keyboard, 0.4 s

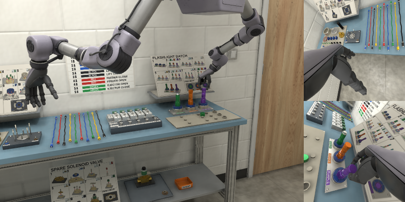R 343 394 1634, 1 100 -1, -96 1 27, 12, tips 14 27 124, 22 65 125, 5 44 64, -12 41 57, -27 39 52. L -431 261 963, 32 93 -19, 78 -37 -51, 96, tips 15 12 123, 26 -105 124, 5 -106 125, -16 -106 122, -40 -102 103. Base. Camera 1402, -1 28 96, 100 3 0

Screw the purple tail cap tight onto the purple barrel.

R> d1 s1 e25 x12 middle 0 1 -1 ring 0 1 -1 little 0 1 -1
